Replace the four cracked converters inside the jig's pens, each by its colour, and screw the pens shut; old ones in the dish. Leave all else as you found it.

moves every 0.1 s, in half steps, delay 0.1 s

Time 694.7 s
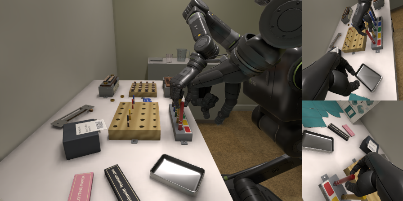C522 R528564395500600500407500462008t515530625i515564625m506543574r490540566l478539560e552479476 L533544335500600500557500418006t515468624i515439625m506456574r490460566l479461560e601528272

R502498499500618500500e491510396
R503498501500618500500e466556419
R502498504499620498500e447598434
R504500503501618497500e442624447
R502500504501620497500e460608448
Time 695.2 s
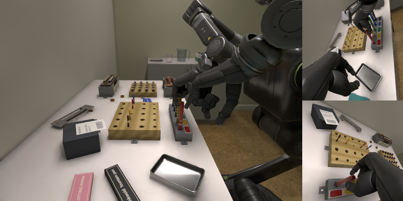C522 R528564395499600499420500560008t515530625i515564625m506543574r490540566l478539560e547487454 L534544334500600500557500418006t515468624i515439625m506456574r490460566l479461560e601528272

R505502502501602497500t500505500i500497500
R504500500500562500500t499506500i500496500
R504498500500520500500i500495500
R502498504499498498500t500506500i501495500
R502498504499482498500t501504499i501497499
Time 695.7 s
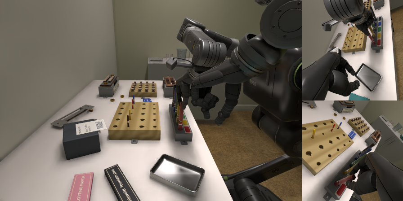C522 R528564395499600500476500597003t515534625i515562626m506543574r490540566l478539560e542502446 L533544334500600500557500418006t515468624i515439625m506456574r490460566l479461560e601528272

R501500502500446500500t501508497i501493497m500500497r500500498l501501498
R504500503500414500500t501509496i501492497r500500497
R504498503500398500500t501511497i501491498m500500497l501500497e500474553
R502496504500394500500m500500497r500500497l501500497e496488566
R501498502498394501500m500500497r500500497
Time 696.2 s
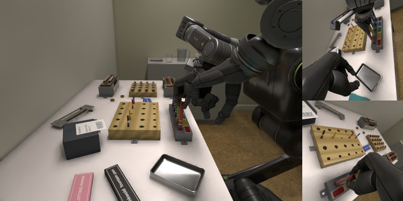C522 R528564395500600500438500578001t515535624i516560625m506544572r490540564l479540558e542499453 L533544334500600500557500418006t515468624i515439625m506456574r490460566l479461560e601528272

R501498502498396501500i501491497m500500497r500500497l500500498
R501498502500394500500m500500497r500500497l500500498
R504498503500394500500
R504498503498394501500i501492497m500500497r500501497l500501498
R501498502498396501500
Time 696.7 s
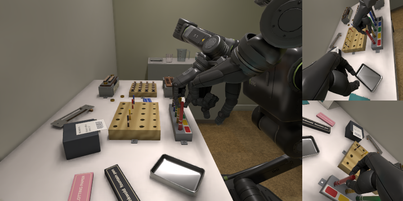C522 R528564395500600500401500487001t515535625i516559626m506544567r490540559l479540554e541501476 L533544334500600500557500418006t515468624i515439625m506456574r490460566l479461560e601528272

R501498502500398500500m500500497l500501498
R501498502500408500500e514530562
R498498501497442499500t500510497m500501498r499501499l500501499
hold
R500498500
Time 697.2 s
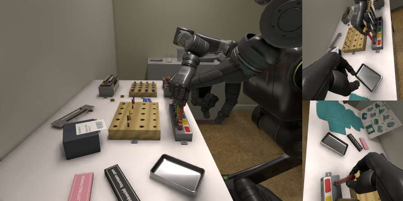C522 R528564395499600500440500420001t515536625i516560625m506544563r490541557l478541552e544509494 L533544335500600500557500418006t515468624i515439625m506456574r490460566l479461560e601528272

Rr500502499
hold
R501496502t501512496i502490497
R501494502i502489497
R501492502
R501488502
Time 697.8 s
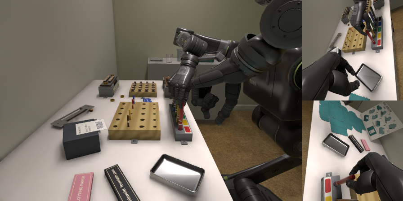C522 R528564395500600500441500419002t515536625i516560625m506545563r490543556l478542551e544510494 L533544334500600500557500418006t515468624i515439625m506456574r490460566l479461560e601528272

R503498501
hold
hold
hold
R501498502
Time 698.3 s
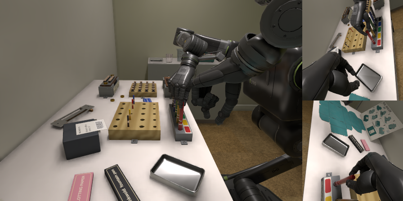C522 R528564395500600500441500419002t515536625i516560626m506545563r490543556l478542551e544510494 L533544334500600500557500418006t515468624i515439625m506456574r490460566l479461560e601528272

hold
Rt500507498i500494498
R501498502500502500500t500501500i500499500
R501500502500504500500t500499500i500501500
R503500501500504500500t500499500i500502500
R503500501500518500500t500499500i500502500e495504489
R501498502500554500500t500498500i500503500
R503498501500588500500t500496500i500503500
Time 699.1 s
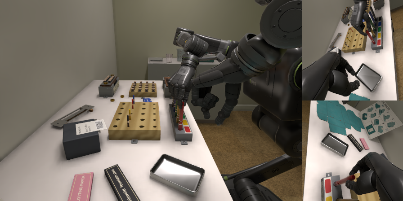C522 R528564395500600500436500423005t515533625i516562626m506545563r490543556l478542551e543510493 L533544334500600500557500418006t515468624i515439625m506456574r490460566l479461560e601528272

R503498501501604502500i500502500
R503498501501610502500m500500502r500499502l500499501
R501498502501610502500t500499499m500499505r500498504e489476391
R501498502500608500500t500500499m500499504r500497505l501498505
R504498503502608499500m500499507r500499506l500500504e505470396
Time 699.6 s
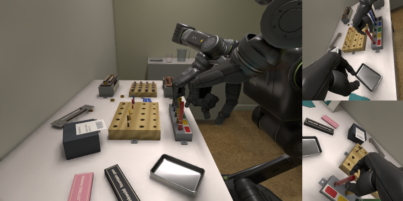C522 R528564395500600499400500498010t515529625i516564626m506544565r490542558l478541552e540505473 L533544334500600500557500418006t515468624i515439625m506456574r490460566l479461560e601528272

R504498503502596499500t500506500i500495500m500500508r500499507l501499507e511470409
R503496501503558501500t500505500i500494500
R503498501500518500500t500505500i500493500
R502498504500498500500t500505500i500495500
R502498504500482500500t500504499i500495498m500500499r500500499l500500499e502490510
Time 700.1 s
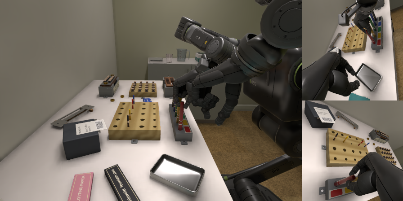C522 R528564395500600500418500558004t515533625i516560626m506544574r490540566l479539560e541500457 L533544334500600500557500418006t515468624i515439625m506456574r490460566l479461560e601528272

R503498501500446500500t500508497i501491496m500500497r500500497l500500497e503484536
R503498501500412500500
R502498504500396500500t501509497m500500497r500500497l501500497e501500592
R502498504498390501500m500500497r500500497l501501497
R502498504498390501500m500500497r500500497e510522606
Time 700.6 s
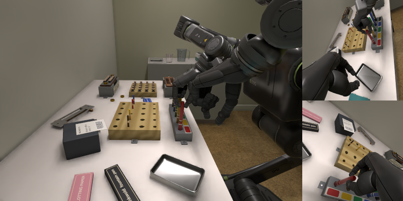C522 R528564395501600500400500509002t515534624i516558625m506544572r490540563l479539557e541499470 L533544334500600500557500418006t515468624i515439625m506456574r490460566l479461560e601528272

R503498501498390501500m500500497r500500497l500500498
R503496501498396501500m500500497r500500497l500500498
R501496502498406501500
R499496503498440501500m500500497r500501498l500501498e508520536
R500496500498474501500
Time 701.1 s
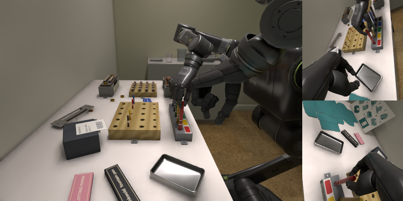C522 R528564395500600501433500426002t515534624i516558625m507544567r490540559l479540553e544506492 L533544335500600500557500418006t515468624i515439625m506456574r490460566l479461560e601527272

Rm500500497r500501498l500501498
hold
hold
Rt501510497i501491497m500501499r499502499l500501500
R502494504t501511497m500501499
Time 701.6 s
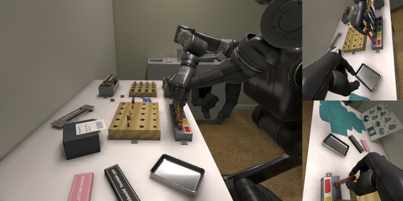C522 R528564395499600500442500419002t515534624i516558625m507544564r491541557l478541551e544507494 L533544334500600500557500418006t515468624i515439625m506456574r490460566l479461560e601527272

R502492504
R501490502
R503492501i501490497
hold
hold
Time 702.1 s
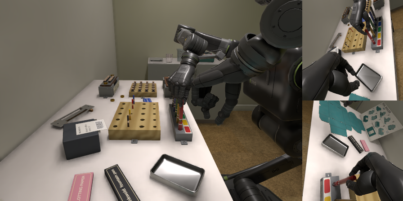C522 R528562395500600500441500419002t515535624i516559625m507545563r490543556l478542551e545506494 L533544334500600500557500418006t515468624i515439625m506456574r490460566l479461560e601527272

hold
R501488502
R501476502
R501458502
R504444503 L502498504
R504432503e513464500 L500498515500498500500e499500498
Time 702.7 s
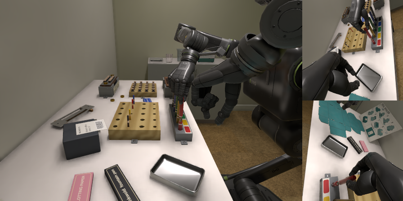C522 R528558395500600500441500419002t515535624i516559626m507545563r490543556l478542551e545504494 L533544334500600500557500418006t515468624i515439625m506456574r490460566l479461560e601527272

R503428505e515464504 L500500533501496502500e480504505
R501434517e517472512 L498502558501494502500
R501448535e520484528 L496506581504492503500
R500462562e529496553 L494506600504490503500
R504482584e536512573 L495508608504490503500
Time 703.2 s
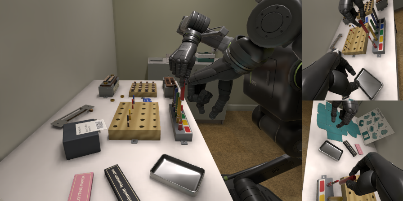C522 R528542398499600500441499419002t515535624i516559626m507545563r490543556l478542551e549497497 L532545345499600501560502420006t515468624i515439625m506456574r490460566l479461560e594529273

R504494599e544522581 L493508609504488503500
R504496604e552526584 L493504607504488505500
R505500606e559530583 L494508606504488505500
R504498604 L494506606504488505500
R504498599 L495510604504488505500
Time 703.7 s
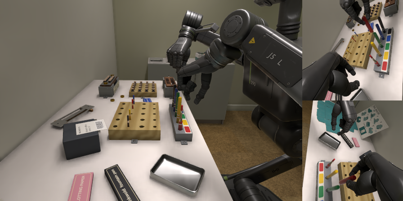C522 R529540422499600499441499419002t515535624i516559626m507545563r490543556l478542551e562502518 L530548372496600504567506426006t515468624i515439625m506456574r490460566l479461560e571533284

R504500589 L496516595504490503500
R503498567 L495524575504492503500
R502498543 L497536550
R504498518 L500548524501496502500
R502498504502500499500 L503552507
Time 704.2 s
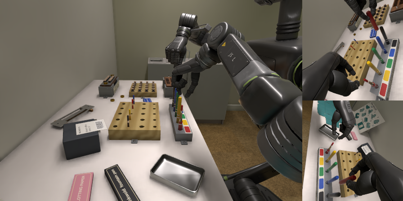C522 R529540442499600499441499419002t515535624i516559626m507545563r490543556l478542551e575509531 L528553394493600506573509432006t515468624i515439625m506456574r490460566l479461560e553535300

L504542498
L501526497
L502510499
hold
L502498499
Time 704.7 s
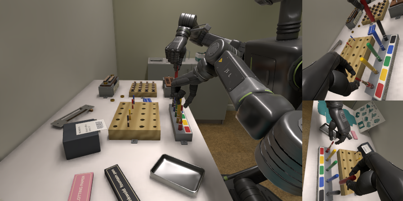C522 R529540443500600500441500419002t515535624i516559626m507545563r490543556l478542551e575510532 L528562395493600506574509433006t515468624i515439625m506456574r490460566l479461560e554541300

hold
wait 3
R501496497 L504496498
hold
hold
hold
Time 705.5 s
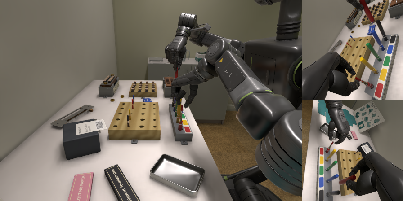C522 R529540443500600500441500419002t515535624i516559626m507545563r490543556l478542551e575509531 L529562395493600506574509433006t515468624i515439625m506456574r490460566l479461560e554541300

L502506499
L502516499
L502528499
L501534497
L501532497
L502522499
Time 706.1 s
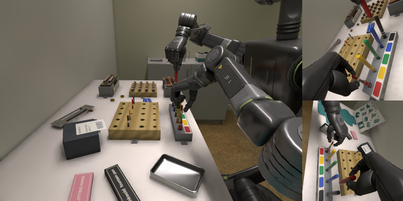C522 R529540443500600500441500419002t515535624i516559626m507545563r490543556l478542551e575509531 L528568395493600506574509433006t515468624i515439625m506456574r490460566l479461560e556544299

L502510499
L503502501
hold
hold
hold
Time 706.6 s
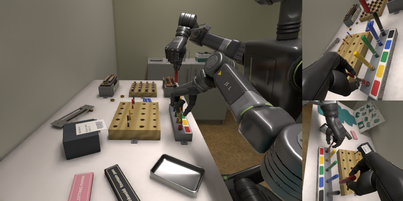C522 R529540443500600500441500419002t515535624i516559626m507545563r490543556l478542551e575509531 L528571395493600506574509433006t515468624i515439625m506456574r490460566l479461560e557546299

Lt500495500i500504500
hold
Lt500495500i501504500
Lt500495500i501505500
Lt500496500
Lt500499500i500501500
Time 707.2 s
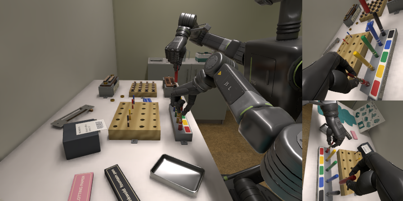C522 R529540443500600500441500419002t515535624i516559626m507545563r490543556l478542551e575509531 L528571395493600506574509433000t515463625i516443626m506456574r490460566l479461560e557546299

Lt501495498i501505498m500500499r500500499l500500499
Lt501490496i501510496m500500497r500500497l500500497
Lt501487495i502513495l501500497
Lm500500497r500500497
L502496499t501487495i502513495m500500497r500500497l501499497
L502492499m500500497r500500497
L502488499m500500497r500500497
